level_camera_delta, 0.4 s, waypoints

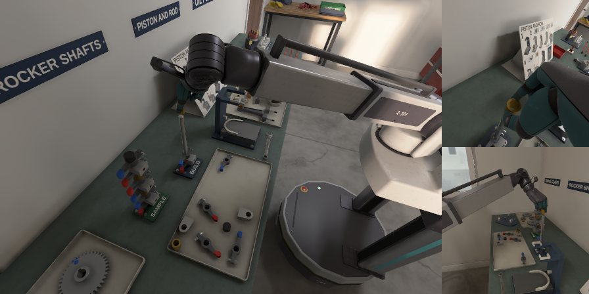R -105 339 487, -36 93 0, 1 0 100, 2, tips 15 32 121, 15 65 123, 7 32 71, -8 28 66, -16 30 57. Base. Camera 624, 3 72 69, 100 -4 0

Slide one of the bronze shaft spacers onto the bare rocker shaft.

R498509502500500501498t501511497i502489497m500500500r500500499l500500500 B500500500
